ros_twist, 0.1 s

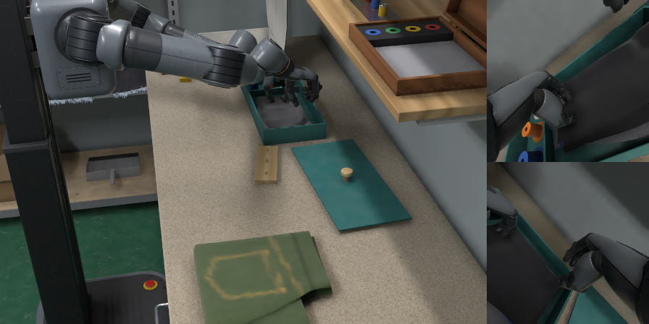R 654 76 908, 12 4 -99, 95 29 13, 30, tips 17 24 123, 26 70 124, 6 70 125, -13 40 67. L 624 259 828, 2 0 -100, -100 -2 -2, 22, tips 16 -28 123, 25 -66 124, 6 -66 125, -13 -40 67. Base. Camera 152 -1648 1805, 15 84 -53, 98 -20 -3

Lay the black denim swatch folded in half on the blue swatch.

right_twist: {linear: {x: 0.000, y: 0.000, z: 0.000}, angular: {x: 0.00, y: 0.00, z: 0.00}}
right_gripper: {position: 0.030}
right_thumb: {thumb_x: 0.000, thumb_y: 0.000, thumb_z: 0.000}
right_index: {index_x: 0.000, index_y: 0.000, index_z: 0.000}
right_middle: {middle_x: 0.000, middle_y: 0.000, middle_z: 0.000}
right_ring: {ring_x: 0.000, ring_y: 0.000, ring_z: 0.000}
left_twist: {linear: {x: -0.041, y: -0.018, z: 0.002}, angular: {x: 0.00, y: 0.00, z: 0.00}}
left_gripper: {position: 0.022}
left_thumb: {thumb_x: 0.000, thumb_y: 0.000, thumb_z: 0.000}
left_index: {index_x: 0.000, index_y: 0.000, index_z: 0.000}
left_middle: {middle_x: 0.000, middle_y: 0.000, middle_z: 0.000}
left_ring: {ring_x: 0.000, ring_y: 0.000, ring_z: 0.000}
cmd_vel: {linear: {x: 0.000, y: 0.000}, angular: {z: 0.00}}
